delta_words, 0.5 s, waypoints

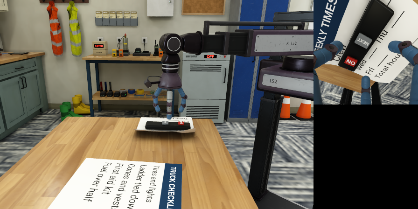R 49 294 823, 0 100 0, 6 0 100, 85, tips 0 -50 147, 43 25 147, -44 25 147. Camera 1260, 0 31 95, 100 -1 0

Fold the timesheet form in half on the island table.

R left 8 down 1 near 1 tipaway 0 open 1t500500500i500500500m500500500
